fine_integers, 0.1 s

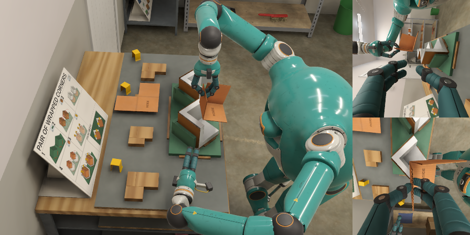R 402 -81 300, 0 0 -100, -100 3 0, 0, tips 0 -5 144, 12 8 146, -12 8 146. L 476 136 222, -34 -94 0, 1 0 -100, 18, tips 0 18 145, 12 -17 146, -12 -17 147. Base. Camera 687 930 1228, -13 -69 -71, -99 15 4
40152,-8086,30007,21841,-22541,7,0,0,-510,14428,1152,841,14603,-1151,797,14610,47553,13552,22233,-3655,-20342,20332,1812,0,1817,14516,1151,-1704,14640,-1151,-1707,14667,0,0,0

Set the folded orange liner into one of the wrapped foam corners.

39036,-8810,29659,24379,-19498,-80,53,0,2431,12364,1152,-1549,13260,-1152,-1772,13145,47572,13524,22229,-3654,-20337,20334,1829,0,1811,14522,1152,-1633,14638,-1152,-1635,14665,11,8,1
